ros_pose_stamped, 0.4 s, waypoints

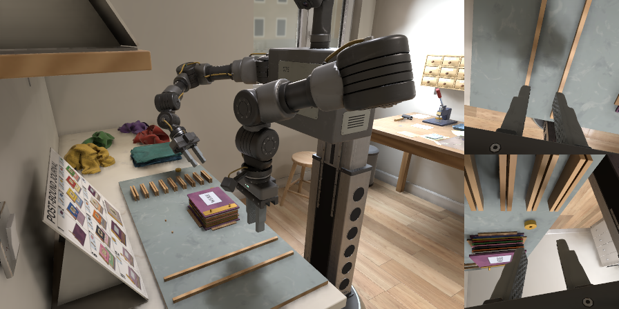R 411 -225 924, -31 68 -67, -91 -42 -1, 37. L 456 265 952, 0 0 -100, 0 -100 0, 29. Base. Camera 790 785 1371, -43 -83 -36, -88 47 -1
right_pose: {position: {x: 0.4107, y: -0.2254, z: 0.9241}, orientation: {x: -0.770, y: 0.492, z: 0.340, w: 0.222}}
right_gripper: {position: 0.0373}
left_pose: {position: {x: 0.4562, y: 0.2647, z: 0.9521}, orientation: {x: -1.000, y: -0.001, z: 0.001, w: 0.000}}
left_gripper: {position: 0.0288}
base: {forward: 0.0000, left: 0.0000, turn_left: 0.000}

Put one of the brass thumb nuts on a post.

right_pose: {position: {x: 0.4242, y: -0.2735, z: 0.9157}, orientation: {x: -0.898, y: 0.344, z: 0.224, w: 0.160}}
left_pose: {position: {x: 0.4561, y: 0.2647, z: 0.9521}, orientation: {x: -1.000, y: -0.001, z: 0.001, w: 0.000}}
base: {forward: 0.0000, left: -0.0001, turn_left: 0.000}
